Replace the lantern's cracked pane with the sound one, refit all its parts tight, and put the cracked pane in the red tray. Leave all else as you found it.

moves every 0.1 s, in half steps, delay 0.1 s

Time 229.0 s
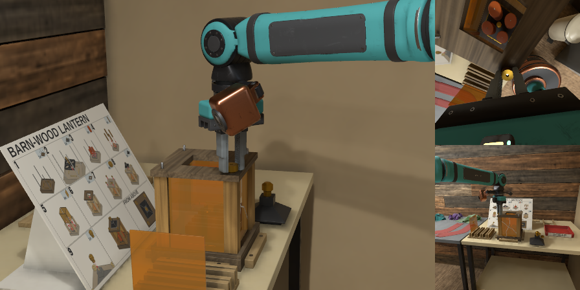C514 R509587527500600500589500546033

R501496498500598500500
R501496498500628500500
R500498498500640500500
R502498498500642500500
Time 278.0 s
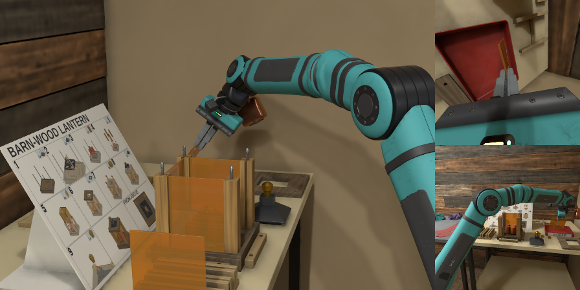C514 R490607649446582518422443526003

hold
hold
R501494497
hold
hold
R501494497500500500523
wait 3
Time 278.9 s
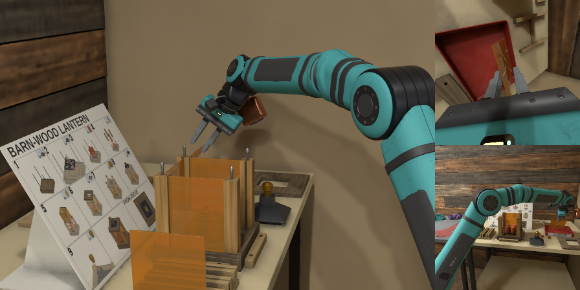C514 R490606648446582518422443526026

R501500497
R505506496
R515516493
R526528489
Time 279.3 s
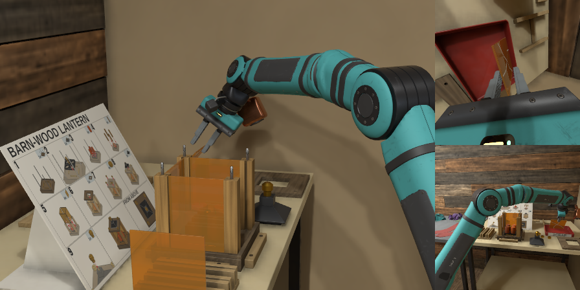C514 R490607648446582518422443526026

R533536487
R535542486
R535546486
R533550487
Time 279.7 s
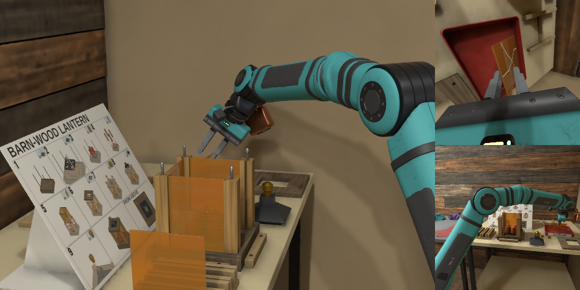C514 R495614647446582518422443526026

R530548488
R524548490
R520546491
R515542493
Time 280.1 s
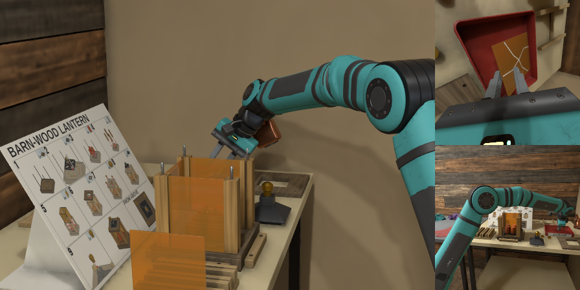C514 R500623645446582518422443526026

R518518492
R530480488
R533458487
R526462489
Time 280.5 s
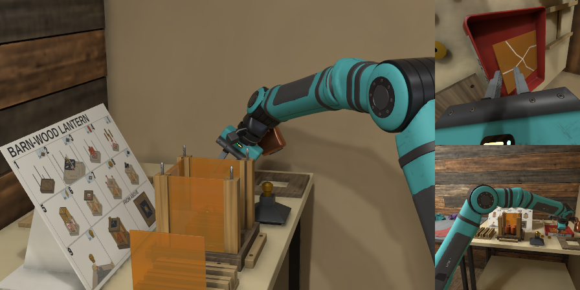C514 R504624644446582518422443526026

hold
hold
hold
R501494497
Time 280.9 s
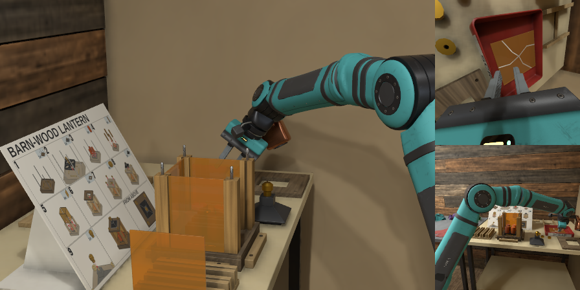C514 R506622643446582518422443526026

hold
hold
R499468485503492497504
R497440467506486492500
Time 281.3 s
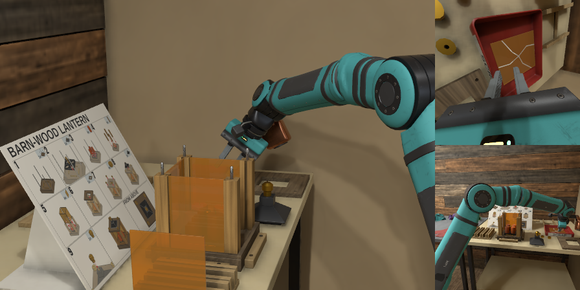C514 R506622643446582518422443526026

R494416437511478488500
R493410410514474483500
R489416391514470483500
R488424379514470482500
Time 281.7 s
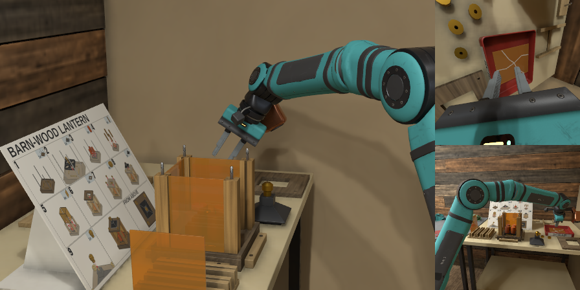C514 R505609633450585517416447513030

R489434375512470483500
R487438370510470481500
R486442368511468482500
R486446367509468482500
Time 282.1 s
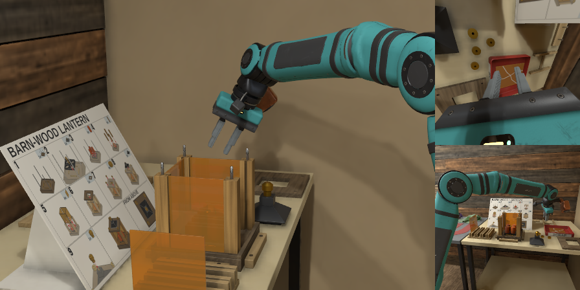C514 R502597610457589515410457492030

R487450365510468483500
R488452365509468483500
R486456363509468483500
R486458362508466484500
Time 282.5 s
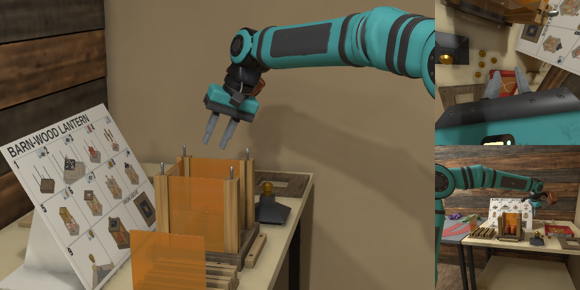C514 R500590588463592513409468473030

R485460362506466484500
R486462361507466484500
R486464360505466484500
R486466359506466485500
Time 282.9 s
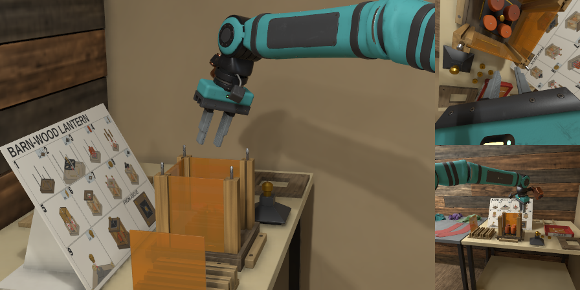C514 R497584565470595510414477454030

R487468360505466485500
R485468360503466484500
R487472360502466484500
R485474359503466484500
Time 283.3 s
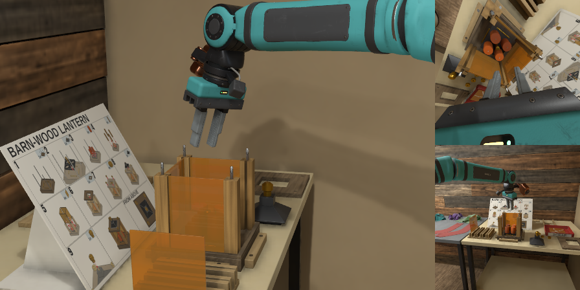C514 R495580545476597508422486440030

R485476358503466486500
R485478358502466486500
R486482359500466487500
R485486358499466486500
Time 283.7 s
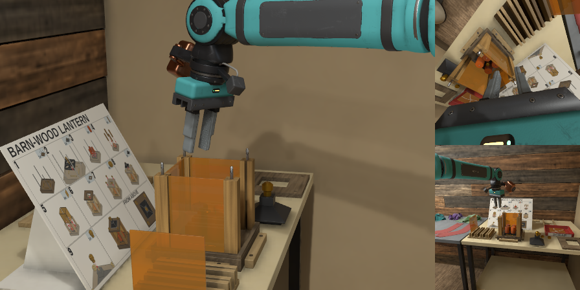C514 R492576522483598506434493425030

R485490356499466487500
R486494358498466486500
R485500358498464487500
R487508360497464486500
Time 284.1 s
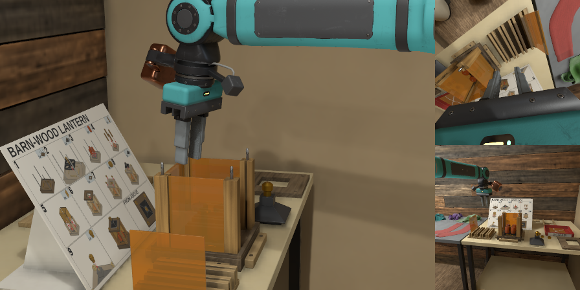C514 R490575496491600503452499412030

R485524365497466487500
R487538378497468488500
R490548409495474491500
R496548443495480494500
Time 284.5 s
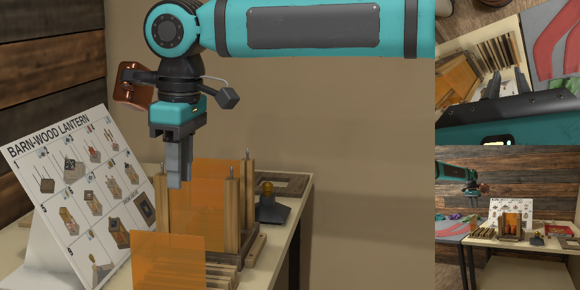C514 R487579477498600502468501405030

R500536472497488497500
hold
hold
hold
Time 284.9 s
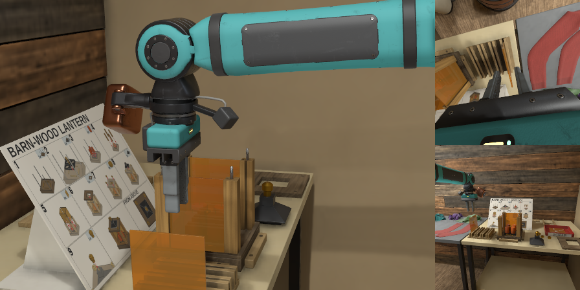C514 R487585472500600500475500403030

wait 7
R502500501
hold
hold
hold
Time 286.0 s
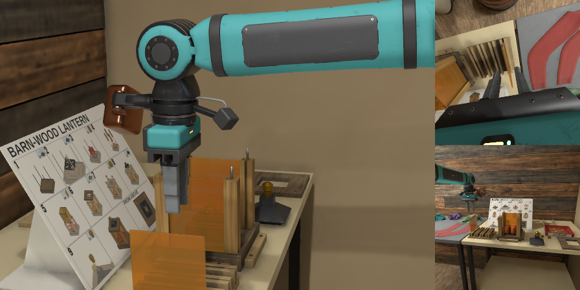C514 R487585472500600500475500403030

R490516509
R480536516500502500500
R476556517
R481564514
R491560507
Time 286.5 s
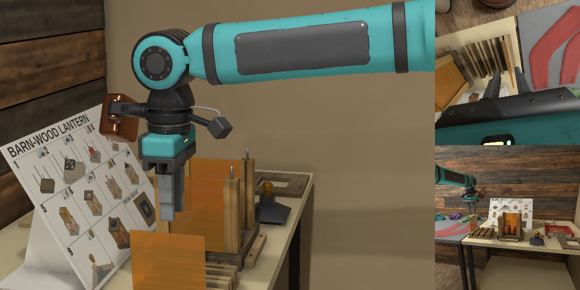C514 R484590474500600500474500403030

R499552502500500500500
R502542499
R502532499
R502520499
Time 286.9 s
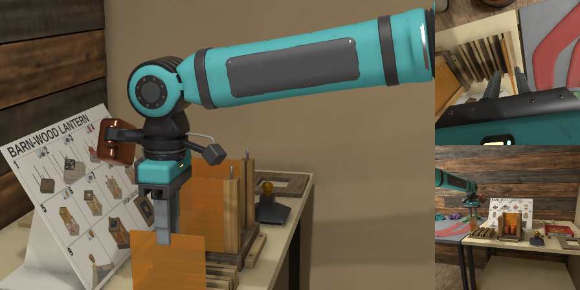C514 R483600475500600500474500404030

hold
hold
hold
R502498499500500500470
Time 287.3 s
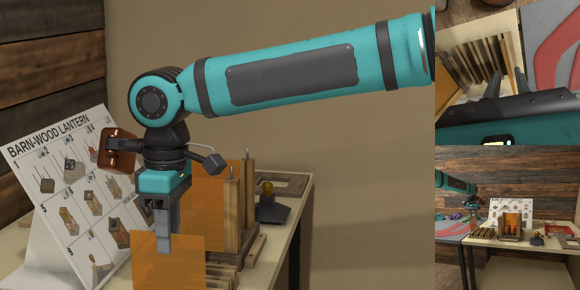C514 R483602475500600500474500404030

hold
hold
hold
hold
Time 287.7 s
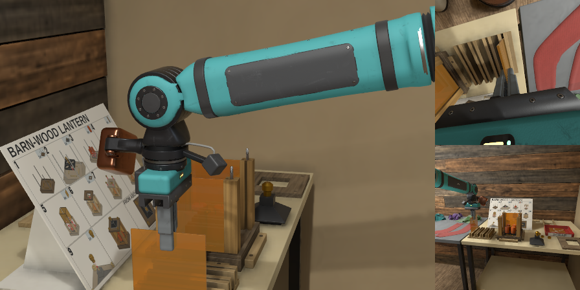C514 R483602475500600500474500404004

R502498499
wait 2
R502476499
R502454499
R502432499
R502420501
R508410512
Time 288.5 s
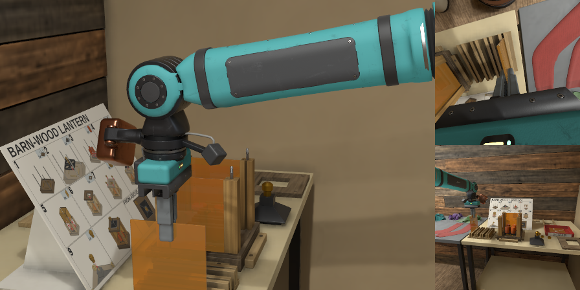C514 R483595475500600500474500404004

R514400529
R525394553
R534394572
R541400588500490500500
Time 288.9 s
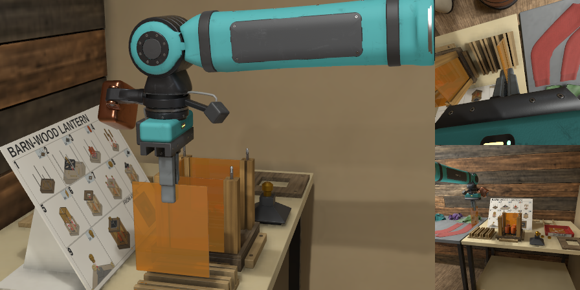C514 R485580480500600500474500404004

R546408597500476500500
R548414603500450500500
R551420605500430500500
R551424607498414502500
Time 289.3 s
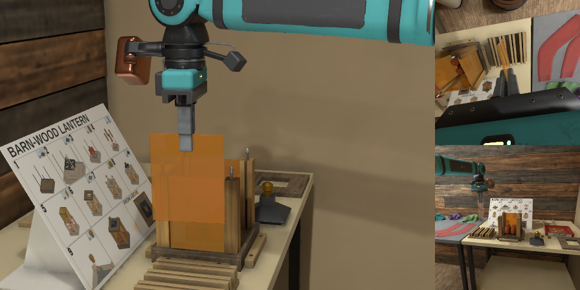C514 R492564496500600499490499400004

R551430610498408502500
R552434612498406502500
R553438615500406502500
R553444617499404502500
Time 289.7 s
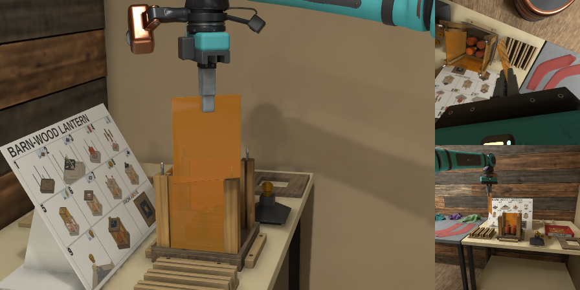C514 R499554512499600498535498406004

R556452618499406502500
R554464617499408502500
R552482611500414503500
R541506587500426503500
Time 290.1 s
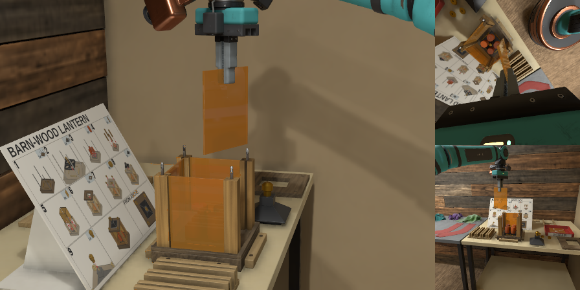C514 R508546532499600497578499438004

R529528561500440503500
R516538528500462500500
R507536510
R502522499500494500500
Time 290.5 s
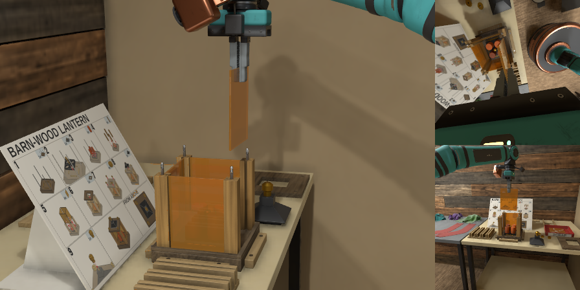C514 R514550545499600496596500473004

R501510497
hold
hold
hold
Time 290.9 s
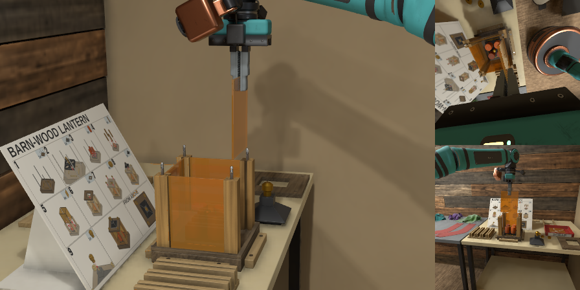C514 R514553545499600495596500474004

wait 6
R500496496
hold
hold
R500498496
R500504496
R500508494
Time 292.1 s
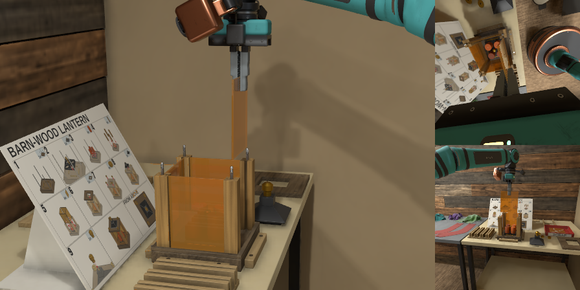C514 R514553545499600495596500474004

R502510495
R502510495
R503512497
R501512497
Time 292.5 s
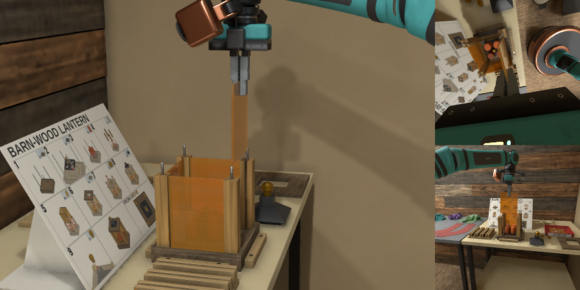C514 R514555544499600495596500474004

R501512497
R501510497
R501510497
R501510497
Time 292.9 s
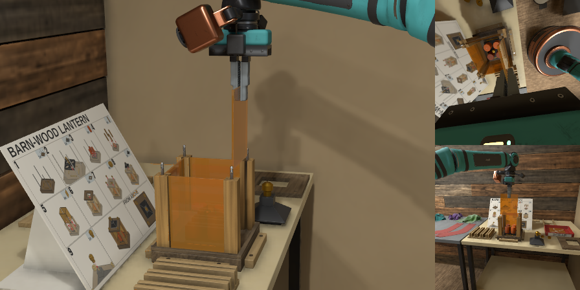C514 R514558544499600495596500474004

R501510497
R501510497
R502508499
R501506502
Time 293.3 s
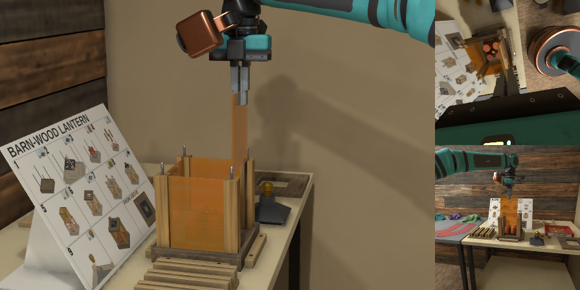C514 R514560544499600495596500474004

R501504504
R501504502502502499500
R502506499
R502508495
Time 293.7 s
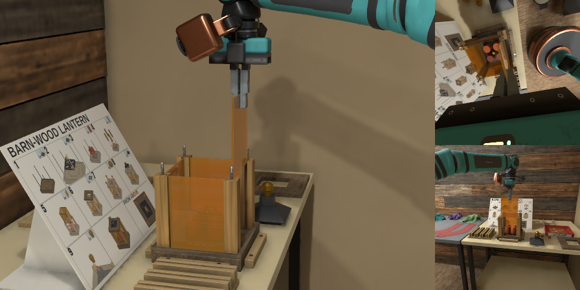C514 R514561545499600496596500473004

R502508493503500501500
R500510494
R500510494504500501500
R500510494504500499500
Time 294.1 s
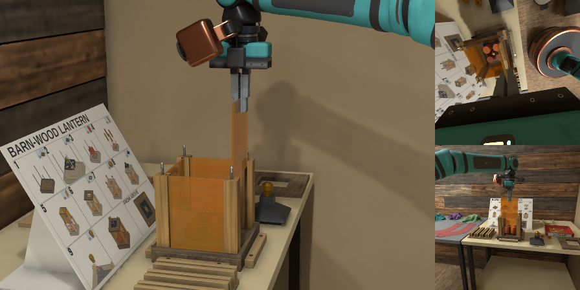C514 R514564545499600497596501473004

hold
hold
hold
R501498497
R501514496502500499500
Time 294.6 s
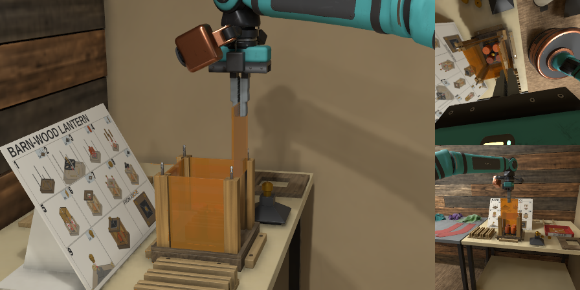C514 R514565544499600498596500473004

R500532494504500499500
R500554494
R500570494
R501584498
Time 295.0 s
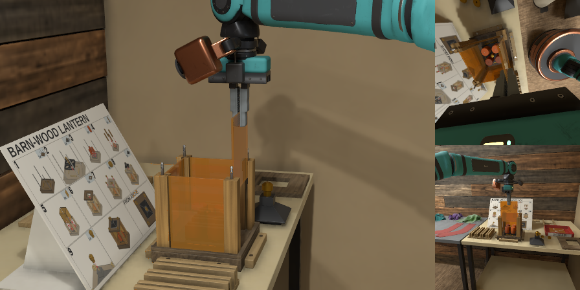C514 R514571544500600500596500473004

R501592498
R501594498
R501592498
R501574498
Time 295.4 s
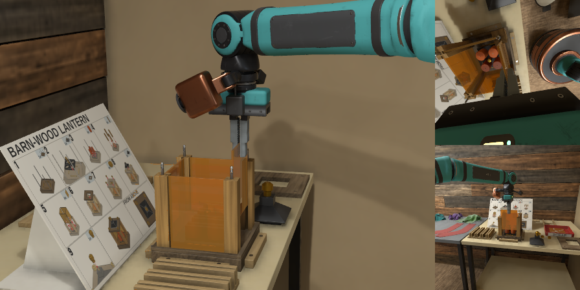C514 R514587544500600500596500473004

R501556498
R501538498
R501526498
R501516498
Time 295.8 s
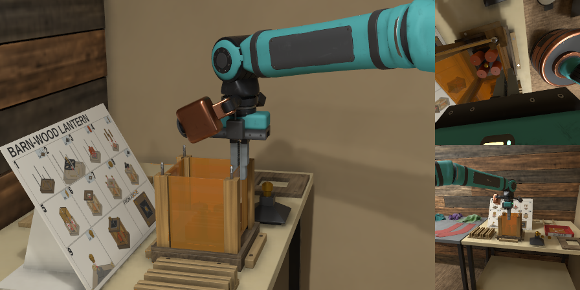C514 R514597544500600500596500473004

hold
hold
R501496498
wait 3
R501498498500500500520
hold
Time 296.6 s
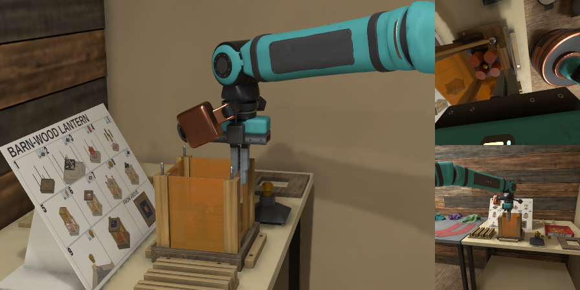C514 R514598544500600500596500473004

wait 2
R501496498
R499478498
R499454498
R499430498
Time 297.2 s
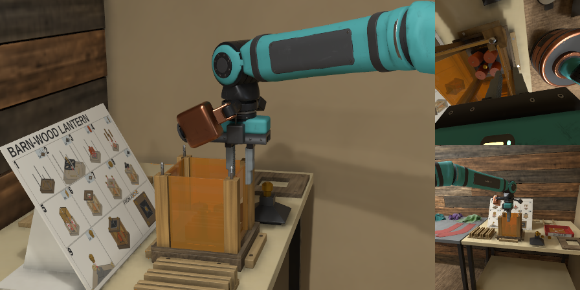C514 R514598544500600500596500473024

R502420499500500500539
R506426515
R511442539
R520468571
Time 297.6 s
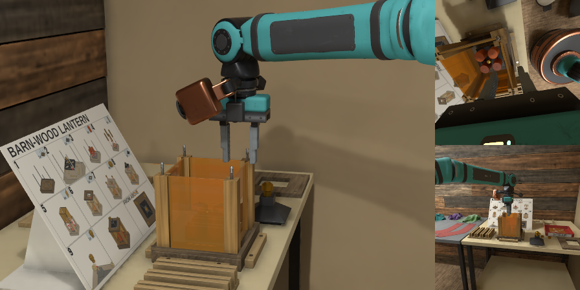C514 R514585545500600500596500473062

R526494601
R532516620
R533532628502502499500
R533540628502522499500
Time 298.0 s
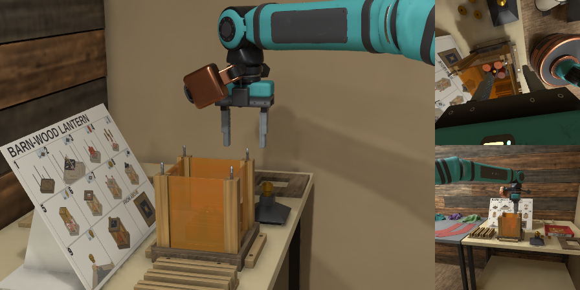C514 R518584561500600499596500473063

R533544626502548499500
R533548624502570499500
R532550623502582499500
R531552622502584499500
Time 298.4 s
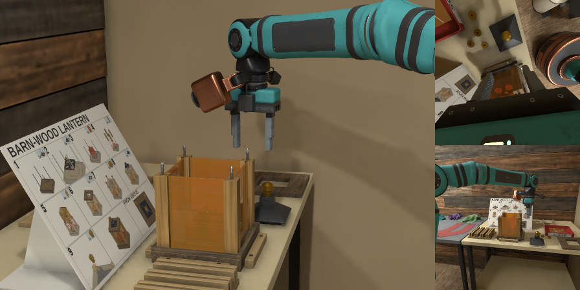C514 R522591580500600500589500454063

R531554622501586502500
R531556622501586501500
R532556621502586501500
R531558621503586499500
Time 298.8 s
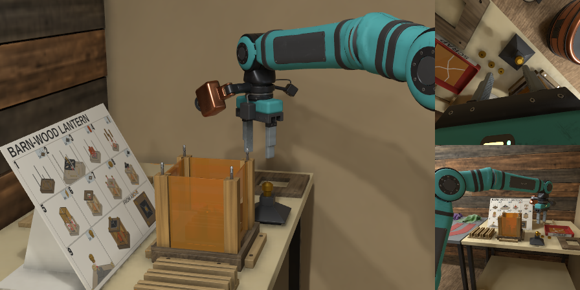C514 R527600601500600499556500417063

R530558620503586499500
R530558616503584499500
R528556613502582500500
R525548595502568500500
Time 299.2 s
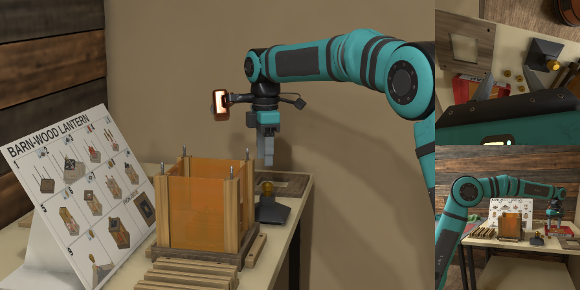C514 R533611624500600500504500400063

R520538574502554500500
R512522543502532500500
hold
hold
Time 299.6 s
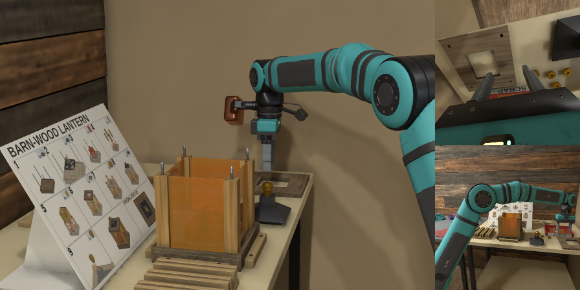C514 R536618635500600500476500403063

R501496498500502500500
hold
R499496498500500500500
hold
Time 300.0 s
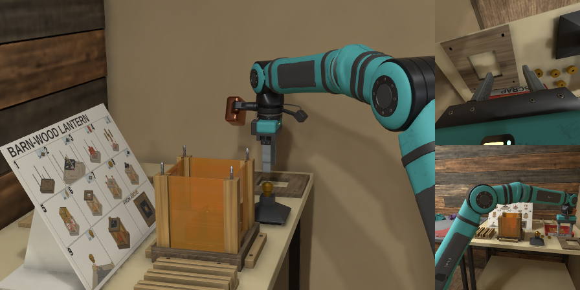C514 R536618636500600500473500404063

hold
R501496498
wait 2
R501526498
R503556497
R503576497
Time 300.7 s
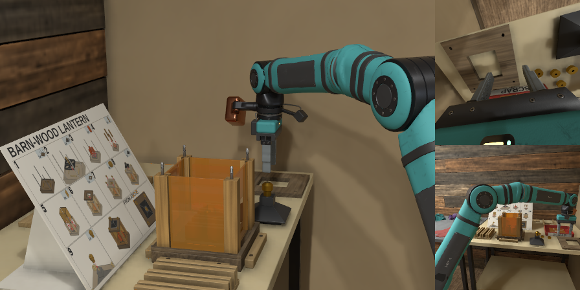C514 R536620636500600500474500403063

R503572497
R501556498
R501542498
R501526498
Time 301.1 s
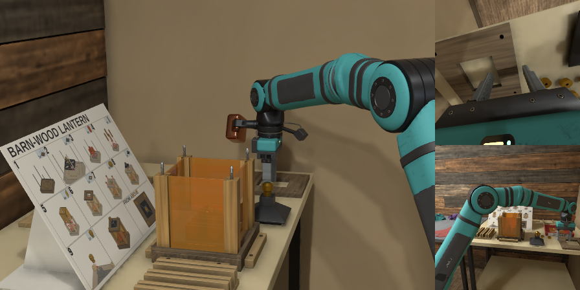C514 R536631636500600500474500403063

R501510498500500500467
hold
hold
hold
